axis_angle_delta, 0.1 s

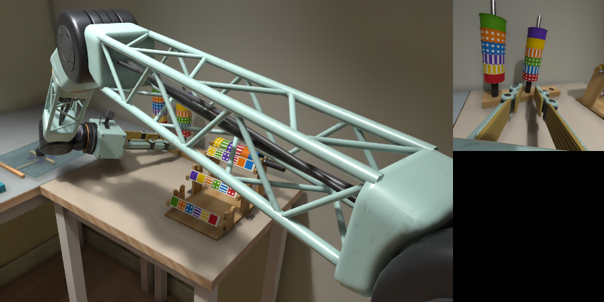R 862 -591 56, -39 -89 -24, -92 40 0, 34. Base. Camera 100 252 596, 48 -76 -44, -83 -56 7

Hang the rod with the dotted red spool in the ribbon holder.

position: -0.4 -1.0 -0.3; rotation: 0.97 0.02 -0.25 0.1
base: 0.0 0.0 0.0
